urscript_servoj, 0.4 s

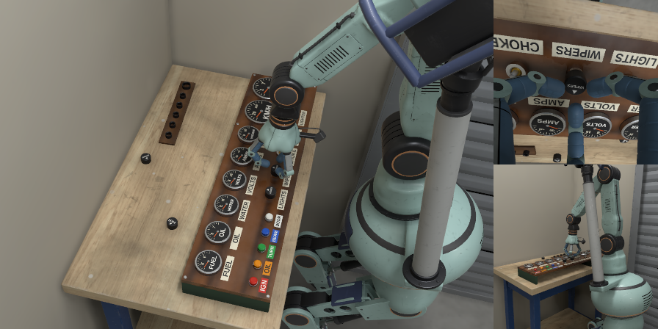R joints -5 -10 142 2 37 -65, 246 32 89, 1 4 -100, 37 93 4, 25, tips 0 -21 131, 18 11 132, -17 10 132. Torso joints 172. Camera 172 896 1084, 11 -65 -75, -97 -22 5
servoj([-0.0889, -0.1784, 2.4756, 0.0315, 0.6390, -1.1259])
rq_move(209)
set_thumb([0.000, -0.021, 0.131])
set_index([0.018, 0.011, 0.132])
set_middle([-0.017, 0.010, 0.132])
set_torso([0.172])

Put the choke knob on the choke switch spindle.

servoj([-0.0667, -0.0048, 2.2343, 0.0232, 0.7039, -1.3807])
rq_move(182)
set_thumb([0.000, -0.029, 0.132])
set_index([0.025, 0.014, 0.132])
set_middle([-0.025, 0.014, 0.132])
